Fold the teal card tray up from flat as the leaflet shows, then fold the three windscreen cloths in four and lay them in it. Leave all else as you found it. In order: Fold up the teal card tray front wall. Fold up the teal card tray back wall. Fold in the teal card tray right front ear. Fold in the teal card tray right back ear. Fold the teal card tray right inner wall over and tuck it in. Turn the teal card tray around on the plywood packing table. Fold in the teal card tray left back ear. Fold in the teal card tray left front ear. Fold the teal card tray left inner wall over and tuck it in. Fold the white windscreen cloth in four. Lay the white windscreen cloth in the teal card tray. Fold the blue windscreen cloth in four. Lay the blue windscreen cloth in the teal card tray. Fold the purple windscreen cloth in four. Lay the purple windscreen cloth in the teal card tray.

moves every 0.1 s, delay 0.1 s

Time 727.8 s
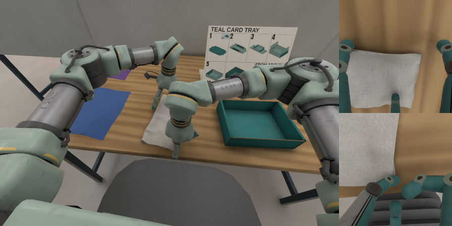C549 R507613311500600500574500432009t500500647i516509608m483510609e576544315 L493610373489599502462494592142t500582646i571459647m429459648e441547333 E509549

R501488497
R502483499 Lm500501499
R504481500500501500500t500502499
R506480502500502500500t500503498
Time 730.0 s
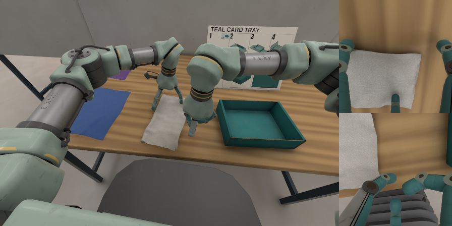C549 R521597321500600500568500426037t500477654i525514630m475515630e590532309 L493611373488599502462493592142t500582646i571459647m429459646e441547333 E509549

Rt500457493i536521509m465520509
Rt500473492i520512499m480511499
hold
Ri504502499
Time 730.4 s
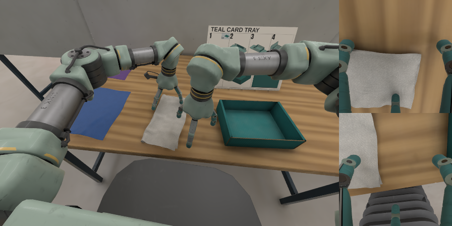C549 R521597321500600500568500427142t500422648i569540647m432540647e590532309 L493611373488599502462494592142t500582646i571459647m429459647e441547333 E509549

Rt500504500i497498500m503498500 Lt500495500i496502499m504503500
Rt500515500i490494500m510494500 L499500499t500487500i489506500m510506500
Rt500513500i490494500 L499497499m511506500
R500499500t500509499i491495499m509495499 L498490499t500490500i491505500m513507501
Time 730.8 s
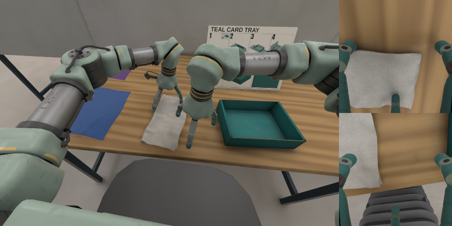C549 R521597321500600500568500427130t500428647i564537647m436537647e590532309 L493611373488599502462494592135t500573647i564463647m431461645e441547333 E509549

R500499500500499500500t500505499i491495499m509495499 L497483499t500494500i491505500m513507501
R500499501500498500500t500504500i490494500m509495500 L497478499t500495500i491505500m512507501
R500499502t500505500i489494500m510494500 L497477498t500496500i491505500m511506500
R500499503t500506500i489494500m511494500 L496481498500503500500t500495500i491505500m510506500
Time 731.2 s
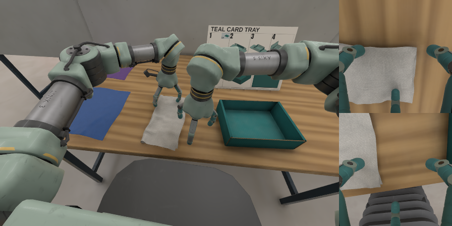C549 R521597321500600500569500427108t500436647i552530646m447531647e589532309 L492607372487599502462493592109t500564647i553469647m447469647e441543332 E509549

R500499504501501500500t500507500i490494500m510494500 L495485498499507500500t500494500i491506500m510506500
R501499505501504500500t500508500i490494500m510494500 L493489497499511499500t500492500i491506500m510506500
R501499506501507500500t500508500i490494500m510494500 L491491494498515498500t500491500i490506500m510506500
R501499508500508500500t500509500i496497500m509495500 L488493490498517498500t500491500i490506500m509505500
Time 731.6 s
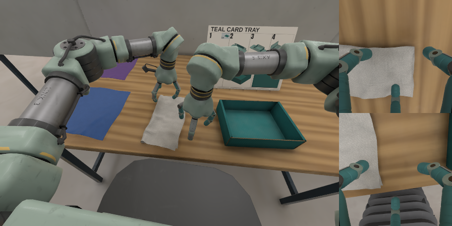C549 R521597323500600500568500426084t500445647i540523647m459524647e589532309 L491602372487599502469493595087t500557647i543476647m459476647e439540332 E509549

R501500509500509500500t500509500i496497500m504498500 L486494487498519498500t500492500i495502500m504502500
R501501511500509500500t500511500i497498500m503498500 L484494485498519498500t500491500i495502500m504502500
R501501512500509500500t500501500m503498500 L483495483498519498500t500489500i497502500e474502496
R501501513500509500500t500507499i488494497m512493497 L483495482498519497500t500496499i492505498m508505498
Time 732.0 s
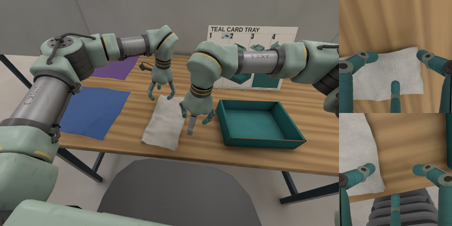C549 R521597326500600500561500421067t500456647i535520647m465520647e589533309 L487601369490599503487496599069t500546647i536479647m465480647e431539331 E509549

R501501513500509500500t500505500i499500500m501500500 L483495481498519497500t500498500i498501500m501501500
R501502514500509500500t500509499i492496498m508496498 L483496480498519498500t500496499i495502499m504502499
R501502514500509500500t500502500i504502501m495503501 L484496480498519498500t500488498i490506497m510506497
R501502514500509500500 L486496480498519498500t500499500i500501500m501500500
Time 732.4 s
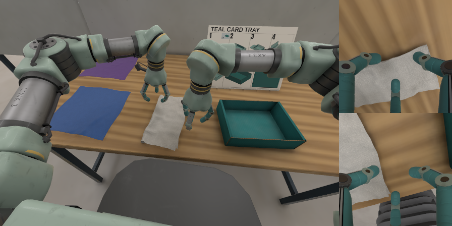C549 R521598330500600500553500415053t500463646i529517645m472516645e588534310 L482600363493600503507498600057t500540646i530482646m469482646e423539329 E509549

R501502513501509500500 L488497482497519498500t500501501i505498501m495497501
R501503512501509500500 L491498483497519498500
R501503511501509500500 L493499485498519498500
R500503511500509500500 L496500486498519498500
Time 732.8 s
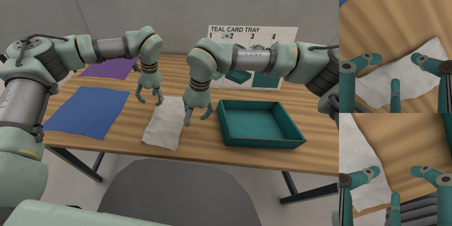C549 R522599334500600500545500411060t500462646i532519646m467519646e587535310 L478599358495600501527500596059t500538647i532482647m468481646e417539327 E509549

R498504511500508500500 L498501487499519498500i501499500
R497504511500508500500 L499502487499519498500
R496505511500508500500 L500504487499519498500
R495506510500508500500 L501506488500519499500
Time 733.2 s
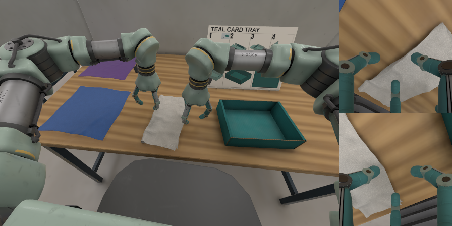C549 R521600338500600500537500407060t500462646i533519646m467519646e586536311 L478600354498600501545500589061t500538647i533481647m467481646e414539326 E509549

R494507509500508500500 L501508489500519499500
R494508507501508500500 L502509491500520499500
R495510506501507500500 L502511493499519499500
R496512504501506500500 L503512495499514499500
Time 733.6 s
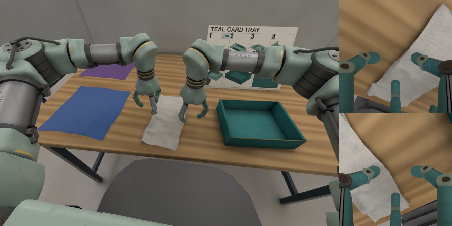C549 R519603341500600500529500404060t500462646i533519646m467519646e583538312 L478603352499600501562500578061t500538647i534481647m467481646e413540326 E509549

R497514502 L503514497499509499500
R498512500 L503513498
R499510499 L502510498500502500500
R499506499 L502506499
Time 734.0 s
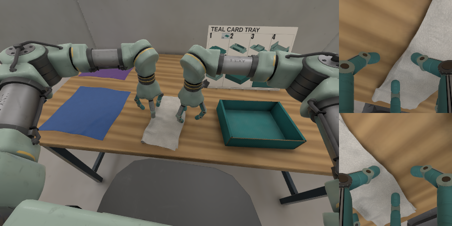C549 R518607342500600500525500403060t500462646i533519646m467519646e582541313 L479607351500600500570500572061t500538647i534481647m467481646e413543326 E509549

L501502499
hold
hold
hold
